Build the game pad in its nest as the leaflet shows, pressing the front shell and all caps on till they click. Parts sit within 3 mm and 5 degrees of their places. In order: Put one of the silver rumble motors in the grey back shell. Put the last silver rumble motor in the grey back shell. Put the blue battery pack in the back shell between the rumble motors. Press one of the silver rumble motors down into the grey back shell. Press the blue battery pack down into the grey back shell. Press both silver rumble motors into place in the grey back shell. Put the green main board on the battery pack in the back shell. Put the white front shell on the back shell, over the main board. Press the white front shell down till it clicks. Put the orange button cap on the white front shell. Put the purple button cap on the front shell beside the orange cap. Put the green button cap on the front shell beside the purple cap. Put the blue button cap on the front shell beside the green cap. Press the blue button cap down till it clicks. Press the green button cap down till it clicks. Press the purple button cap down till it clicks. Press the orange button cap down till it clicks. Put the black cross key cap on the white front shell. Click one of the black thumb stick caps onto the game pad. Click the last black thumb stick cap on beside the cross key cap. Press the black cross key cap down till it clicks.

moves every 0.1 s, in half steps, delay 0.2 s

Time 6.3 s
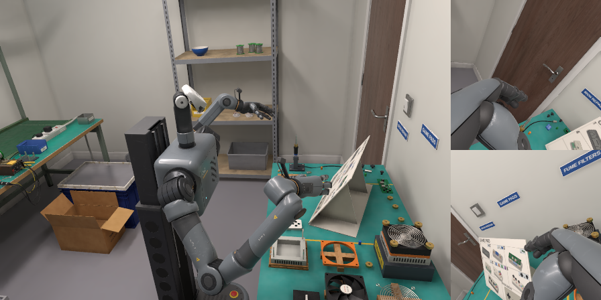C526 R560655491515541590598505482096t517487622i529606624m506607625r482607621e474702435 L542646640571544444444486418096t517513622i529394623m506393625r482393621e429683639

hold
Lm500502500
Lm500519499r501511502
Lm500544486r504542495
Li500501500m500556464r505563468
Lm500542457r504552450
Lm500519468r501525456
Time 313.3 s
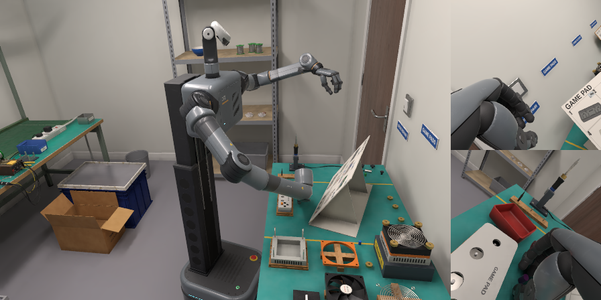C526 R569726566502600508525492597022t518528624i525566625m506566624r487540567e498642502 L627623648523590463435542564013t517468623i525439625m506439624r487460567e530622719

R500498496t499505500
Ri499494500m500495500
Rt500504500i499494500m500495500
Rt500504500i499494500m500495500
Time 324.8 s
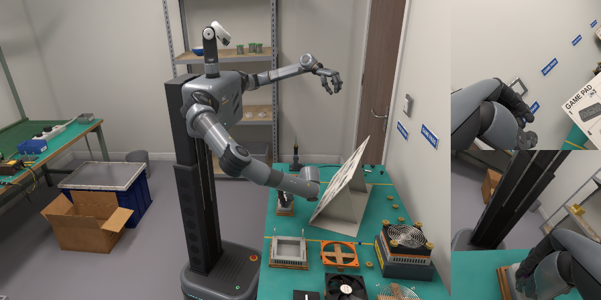C526 R548716544495600507444492582000t517538623i524551625m506556624r486542556e497631494 L627623648523590463435542563013t517468623i525439625m506439624r487460567e530622719

R501502502t500499500i500501500m500501500
Rt500499500i500502500m500501500
Rt500498500i500502500m500502500
Rt500498500i501507501m500503500
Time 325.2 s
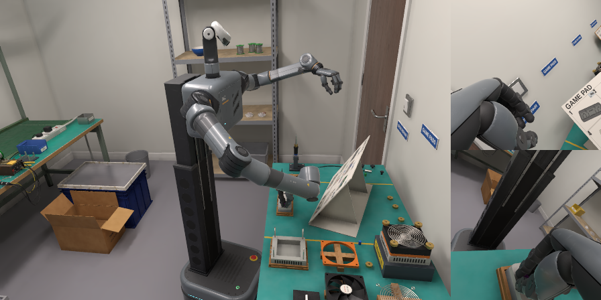C526 R548716544495600507444491582001t517536623i524551625m506557624r486542556e497632494 L627623648523590463435542563013t517468623i525439625m506439624r487460567e530622719

R502498499t500496500i501508500m500504500
R500486500i501510500m500504500
R500472500i501508500r500500501
R500460504t500501500i501506500m500501500r500499505
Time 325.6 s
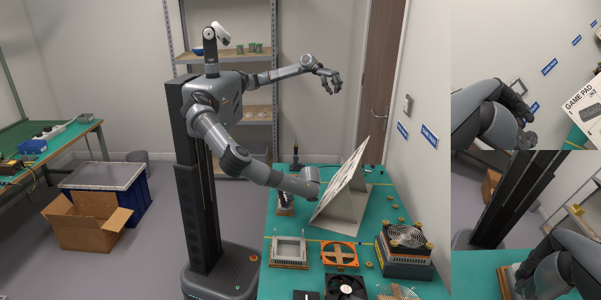C526 R548716544495600507444491582008t517533623i524554626m506560624r486542556e497631494 L628623648523590463435542563013t517468623i525439625m506439624r487460567e530622719

R500456509t500501500m500499500r500497506
R501462511i500501499m500499500r500498507
R501474511r500499505
R501486506r500500504
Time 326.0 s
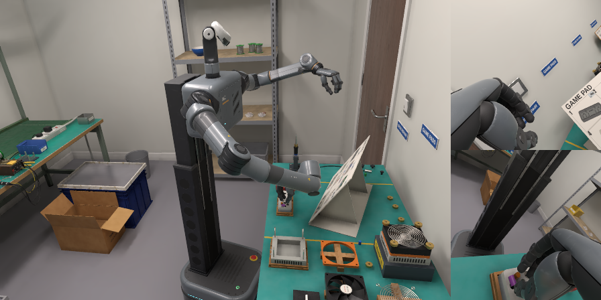C526 R548707545495600507444492582012t517533623i525561625m506561624r487540562e496627492 L627623648523590463435542563013t517468623i525439625m506439624r487460567e530622719

hold
hold
hold
Rt500498501i500502501
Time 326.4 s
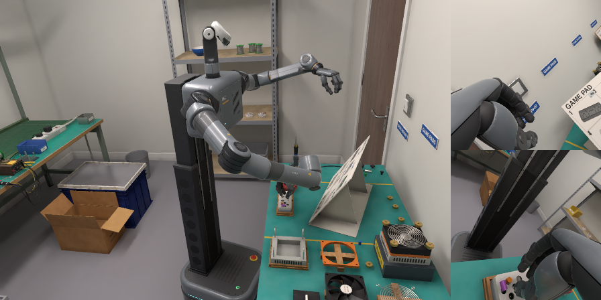C526 R549705546495600507444491582012t517533623i525562624m506561624r487540566e497627492 L627623648523590463435542563013t517468623i525439625m506439624r487460567e530622719

Rt500489502i501513503m500495496
Rt500474502i503528503m500482477
Rt500462499i503537499m500484462
Rt500465496i503530496m500491463
Rm500500474
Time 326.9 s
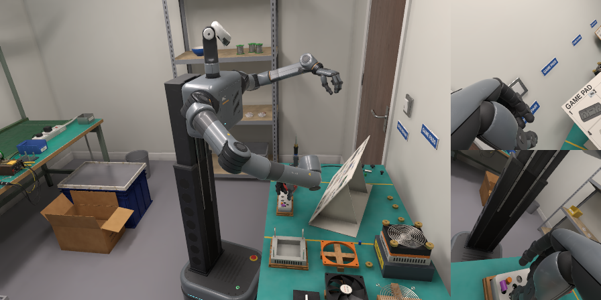C526 R549705546495600507444491582041t517509626i527588628m506544602r487540566e497627492 L628623648523590463435542563013t517468623i525439625m506439624r487460567e530622719

Rm500500487
hold
hold
hold
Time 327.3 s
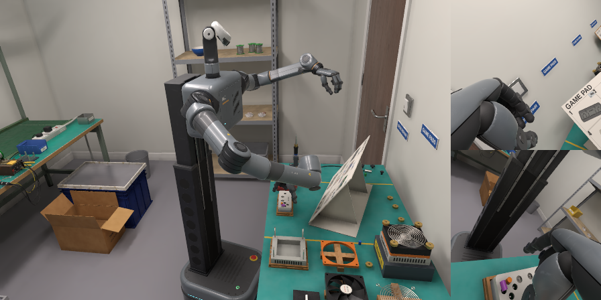C526 R549705546495600507444491582069t516487622i529602625m506544575r487540566e497627492 L627623648523590463435542563013t517468623i525439625m506439624r487460567e530622719

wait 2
R500486500497494499500t500513502i499496500
R501476502497486499500t500517500i499490500
R502484504496478497500t500517496i499490500
R503504505495472496500t501514489i500493499
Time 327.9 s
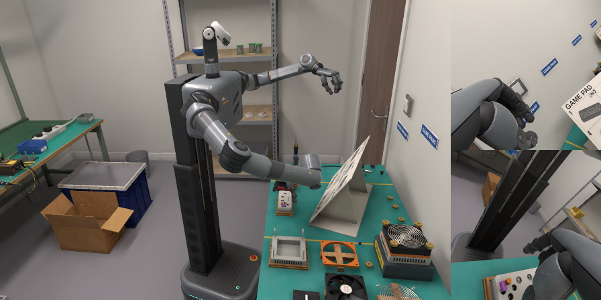C526 R549702546495600506440493579056t516497623i528597626m506543575r487540566e498625492 L627623647523590463435542564013t517468623i525439625m506439624r487460567e530622719

R505516504495468496500t501513486i500493493
R504522503495466496500t500511489i499490487
R504526503495468496500t500511494i500489484
R501530502495472496500t500510498i500490489
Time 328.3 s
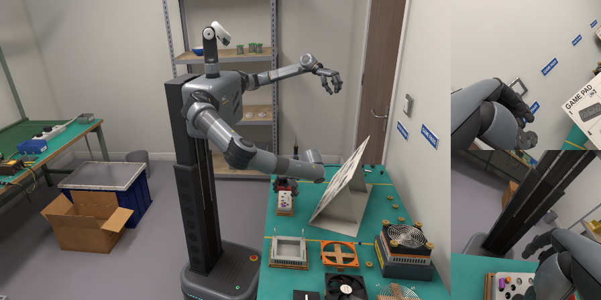C526 R550706547498600501421498561029t517517609i527581616m506543575r487540566e503625495 L628623648523590463435542563013t517468623i525439625m506439624r487460567e530622719

R502532504498482496500t500505500i499490496
R501528502499490498500t500503500
R500518500
Rt500500499i500496500
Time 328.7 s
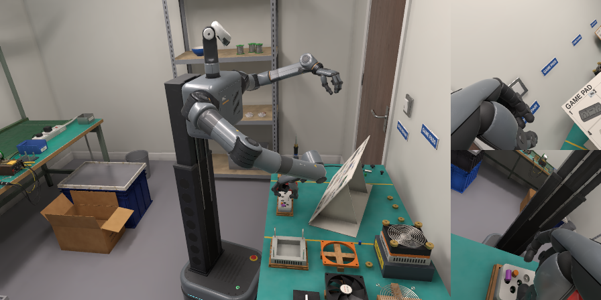C526 R550712548500600500414500551017t517524608i526570609m506543575r487540566e507627499 L628623648523590463435542563013t517468623i525439625m506439624r487460567e530622719

Rt500501500
Rt500499500i500499499
R499500498500498500500t500501500i500497499m500500499
R493506495500494500500t500499500i500499500m500501500
R487512493500490500500t500502499i500497499m500500499
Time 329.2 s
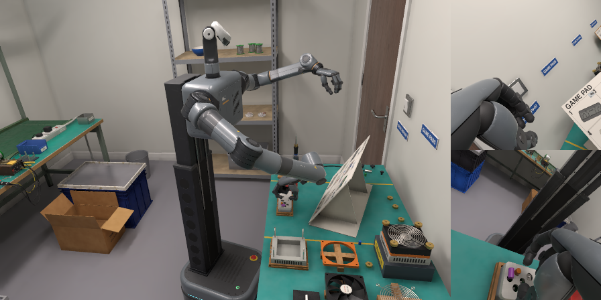C526 R550712548500600500414500551015t517524608i526567609m506543575r487540566e507627499 L627623648523590463435542564013t517468623i525439625m506439624r487460567e530622719

R484522493500488500500t500501500i500501500m500500501
R487530493500490500500
R493530495500494500500
R497524499
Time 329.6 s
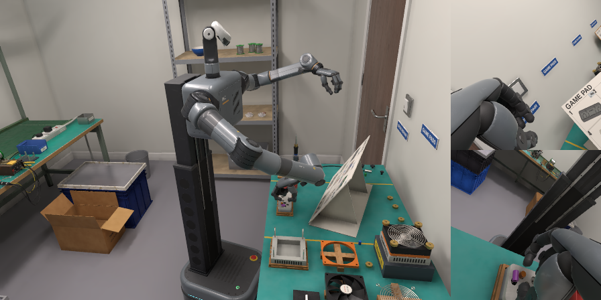C526 R547716546500600500411500545013t518525607i526566608m506544575r487540566e507629500 L627623648523590463435542563013t517468623i525439625m506439624r487460567e530622719

R500520500
R500518500m500500499
hold
Ri500500501
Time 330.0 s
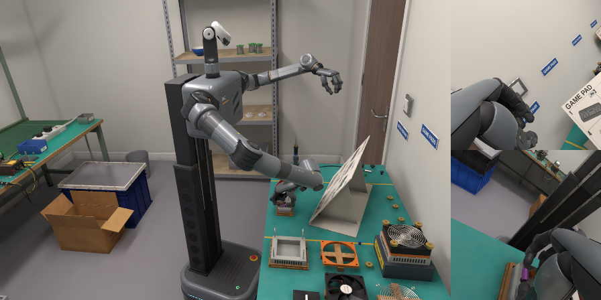C526 R547721546500600500410500543013t518526607i526567608m506544575r487540566e507631501 L628623648523590463435542563013t517468623i525439625m506439624r487460567e530622719

hold
Rt499500501
hold
Ri500500502
hold
Ri500501502
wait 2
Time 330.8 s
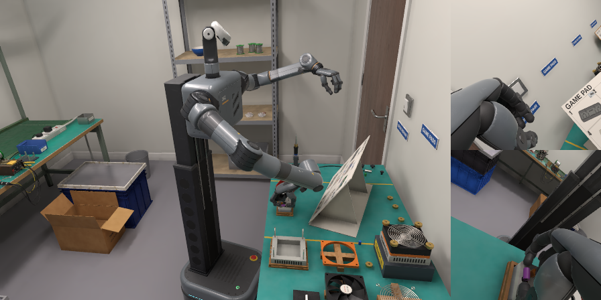C526 R547721546500600500410500543013t517526608i526567609m506544575r487540566e507631501 L627623648523590463435542563013t517468623i525439625m506439624r487460567e530622719

hold
hold
hold
Ri500502501
hold
Rt499499501i500502502
Rt499499501i500502502
hold
hold
Ri500503502
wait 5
Ri500503502
hold
hold
Rt499498501i500504502
hold
hold
hold
R500506500t499500501i500501502
R500504500t500504500i500496500
Ri499495500
Rt500504500
R500504500i499495500
Rt500502500i499495500
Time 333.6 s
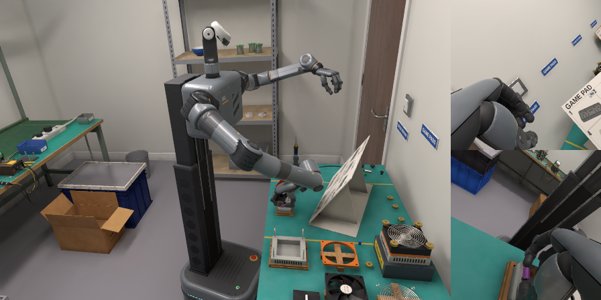C526 R547721546500600500410500543008t517529607i525563609m506544575r487540566e507631501 L627623648523590463435542563013t517468623i525439625m506439624r487460567e530622719

Rt500502500
Rt500501500
Rt500500499i500499499
Rt501502499i500497499m500500497r500500497
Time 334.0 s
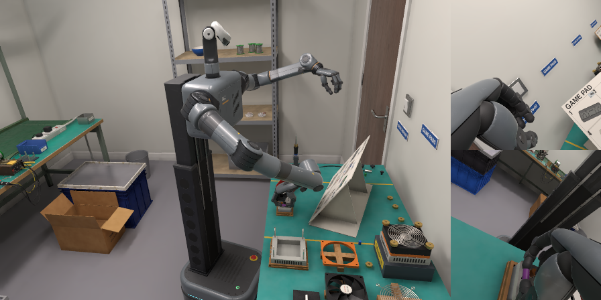C526 R547721546500600500410500543005t517530607i525559609m506544575r487540566e507631501 L627623648523590463435542563013t517468623i525439625m506439624r487460567e530622719

hold
R500500500t501503499i500497499m500500497r500500497
R500484500i500497499m500500497r500500497
R500466500t500503499i500496499m500500497r500500497
R500458500m500500497r500500497
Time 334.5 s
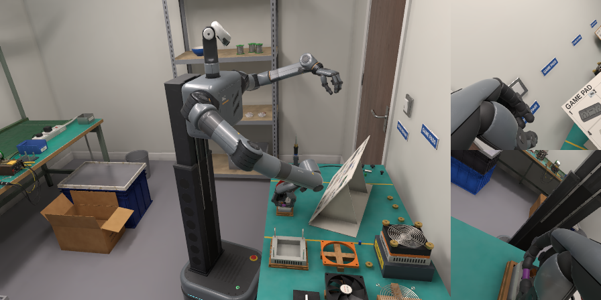C526 R547720546500600500410500543004t518530607i525559608m506544571r487540563e507630501 L627623648523590463435542563013t517468623i525439625m506439624r487460567e530622719

R500464500t500503500m500500497r500501498
R500478500
Rt501504499m500500497r500501499
hold
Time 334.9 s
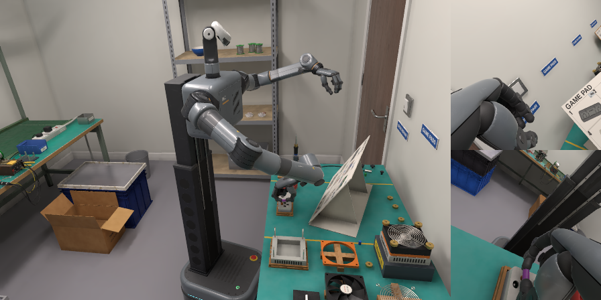C526 R547713546500600500410500543004t517530607i525558609m506544567r487541560e507627498 L627623648523590463435542563013t517468623i525439625m506439624r487460567e530622719

Rm500501498r500501499
R498498496
R497484486
R497472470500498500500
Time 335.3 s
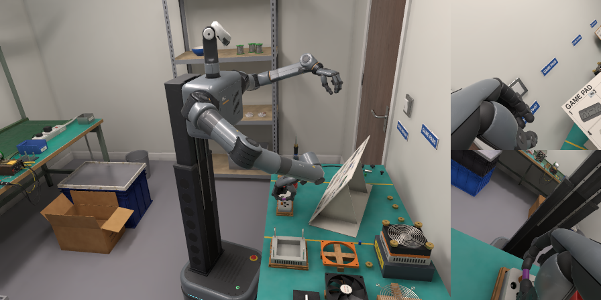C526 R547712546500600500410500543004t517531607i525558609m506545565r487542559e506626498 L628623648523590463435542563013t517468623i525439625m506439624r487460567e530622719

R495478441500494500500
R492494420500490500500
R492524415500488500500
R495552425500490500500
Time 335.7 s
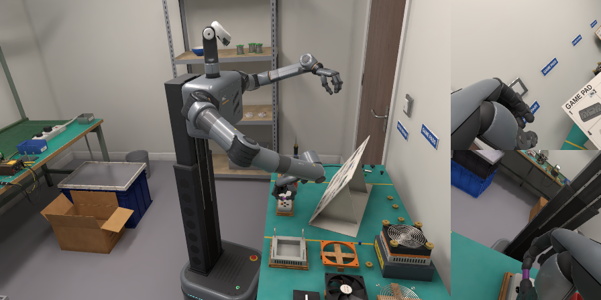C526 R546708535500600500408500540004t517531607i525558609m506545565r487542558e503622493 L627623648523590463435542563013t517468623i525439625m506439624r487460567e530622719

R496568447
R499570469498498501500
R498558485
R499538494
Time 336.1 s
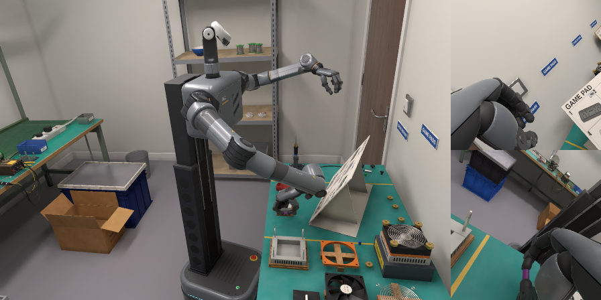C526 R545719523500600500407500536004t517531607i525558609m506545565r487542558e502627495 L627623647523590463435542564013t517468623i525439625m506439624r487460567e530622719

R499518498
R499506498
hold
R500500500
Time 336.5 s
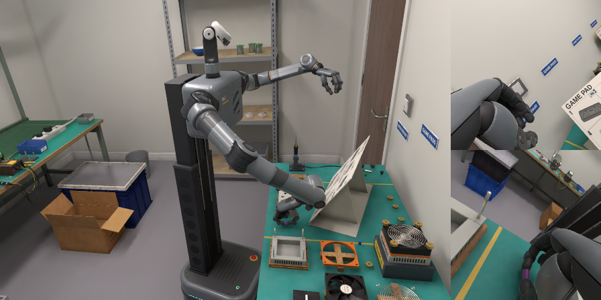C526 R545727522500600500406500535004t517531607i525558609m506545565r487542558e503630497 L627623648523590463435542563013t517468623i525439625m506439624r487460567e530622719

R501502502
R501512502
R500524500
R500526500
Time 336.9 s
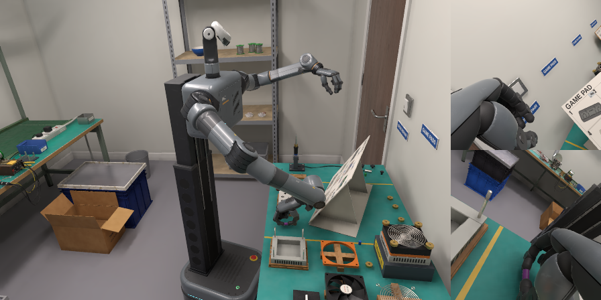C526 R545728522500600500406500535004t517531607i525558609m506545565r487542558e503631498 L627623648523590463435542563013t517468623i525439625m506439624r487460567e530622719

R500520500
R500512500
hold
R499506498
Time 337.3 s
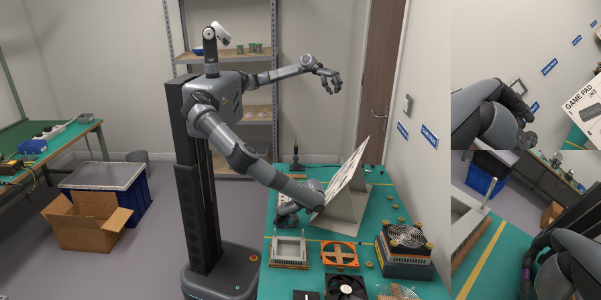C526 R545731522500600499406500535004t517531607i525558608m506545565r487542558e504633499 L627622648523590463435542563013t517468623i525439625m506439624r487460567e530622719

hold
Rt501502500i500497499
Rt500501500i500499500
Rt500499500i500501500
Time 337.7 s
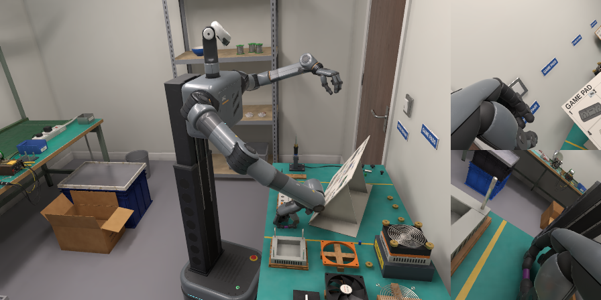C526 R545731522500600499406500535004t517531607i525558608m506545565r487542558e504633499 L627623648523590463435542563013t517468623i525439625m506439624r487460567e530622719

Rt500498500
Rt500497500i500502500
Rt500497501i500503501
Rt500494501i501508501m500500502r500500501
Rt500494502i501510502m500499505r500499504
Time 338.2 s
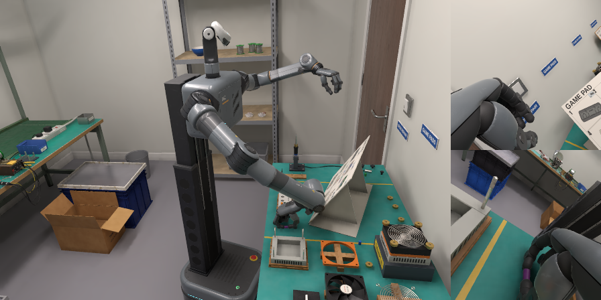C526 R545732522500600499406500535006t517529606i525559607m506545565r487542558e504633500 L627623648523590463435542563013t517468623i525439625m506439624r487460567e530622719

Rt500493502i501511502m500500506r500499505
Ri501509502m500500506r500499505
R499502498t500498502i500505502m500500506r500499505
R499490498t500500501i500499501
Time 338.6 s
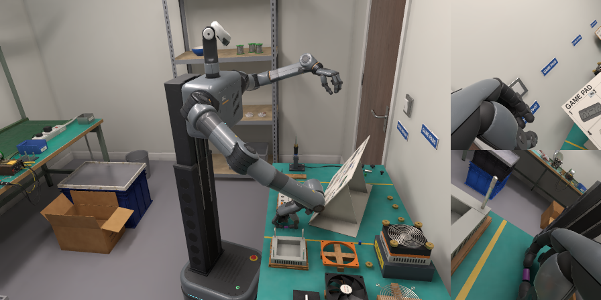C526 R545731522500600499406500535014t517525606i526567608m506544570r487541563e504633499 L627623648523590463435542563013t517468623i525439625m506439624r487460567e530622719

R499474498t501503500i500495500m500500499r500500499
R500456500m500500497r500500497
R498444501t501503499i500496499
R500436500t499500501i500502501m500500503r500500502
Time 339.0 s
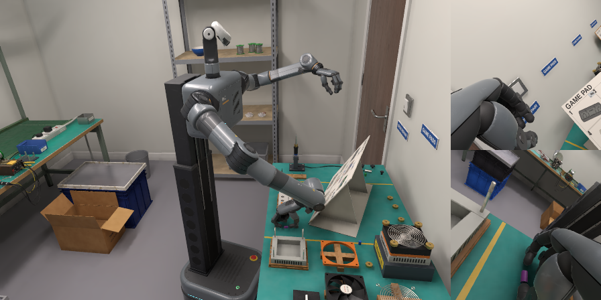C526 R545728522500600499406500535013t517525607i526566608m506544573r487540565e502630497 L628623647523590463435542564013t517468623i525439625m506439624r487460567e530622719

R500436500t499499501r500500503
R500450500m500500503
R500468500
R498484501
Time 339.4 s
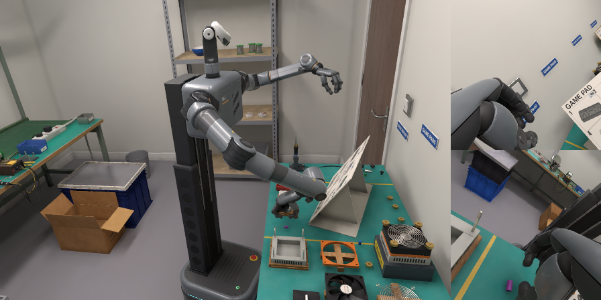C526 R545714522500600499406501535013t517526608i526567609m506544575r487540566e500623492 L627623648523590463435542563013t517468623i525439625m506439624r487460567e530622719

hold
hold
hold
R496492502500492500500t500502499i500499499
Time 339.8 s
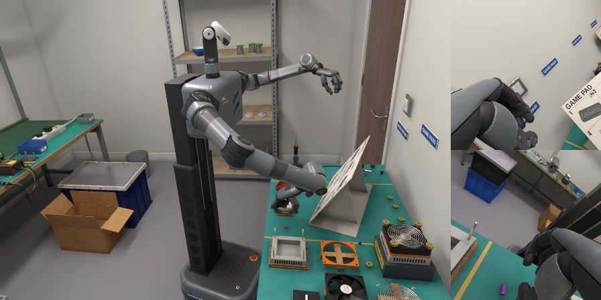C526 R545712522500600500406500535013t517526608i526567609m506544575r487540566e500622492 L627623648523590463435542563013t517468623i525439625m506439624r487460567e530622719

R490486503497484499500t501504499i500496499m500500498r500500498
R477482508493476499500t500501500i500499500m500500499r500500501e503474494
R462484514491470500500t500502499i500498499m500500499r500500499
R451488518492466498500t500500501i500500501m500500501r500500501
